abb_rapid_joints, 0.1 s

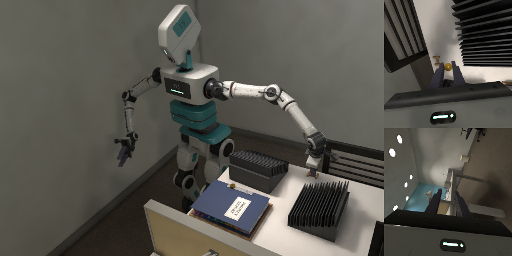R joints 33 56 -83 96 74 38 67, 523 -156 849, 80 60 0, 4 -5 -100, 40. L joints 36 102 -87 46 -60 80 37, 27 774 874, -36 -13 -92, 92 12 -37, 24. Torso joints 369. Base. Camera 1268 1259 1891, -60 -63 -50, -68 73 -11
T_ROB_R: MoveAbsJ [33.0,55.6,-83.4,95.6,73.9,37.7,66.5], vmax, fine, tool0;
T_ROB_R: g_MoveTo 39.7;
T_ROB_L: MoveAbsJ [35.7,102.3,-87.5,46.3,-59.6,80.4,36.7], vmax, fine, tool0;
T_ROB_L: g_MoveTo 24.2;
Set_torso [368.7];
Set_base [0.0,0.0,0.0];

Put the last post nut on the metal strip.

T_ROB_R: MoveAbsJ [33.0,55.7,-83.5,95.5,73.8,37.7,66.6], vmax, fine, tool0;
T_ROB_L: MoveAbsJ [34.8,97.4,-75.4,44.3,-68.7,90.4,39.9], vmax, fine, tool0;
T_ROB_L: g_MoveTo 0.7;
Set_base [-0.2,0.0,0.0];
